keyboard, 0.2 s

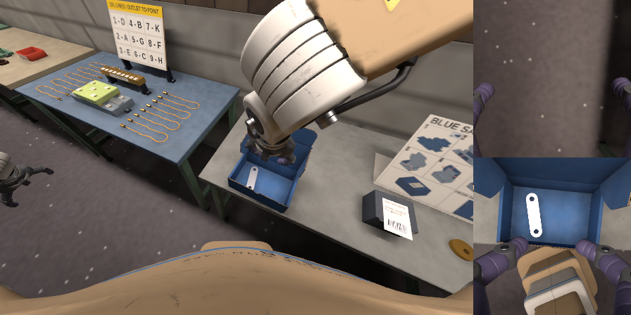R 89 345 249, 16 93 34, 90 0 -43, 46, tips 0 -31 146, 0 31 147. L -743 534 246, -48 87 14, 27 0 96, 116, tips 0 67 146, 0 -66 147. Base. Head 0 54. Camera 1412, 0 81 58, 100 0 0

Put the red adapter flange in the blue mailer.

R> x1 B 4 3 -5.3
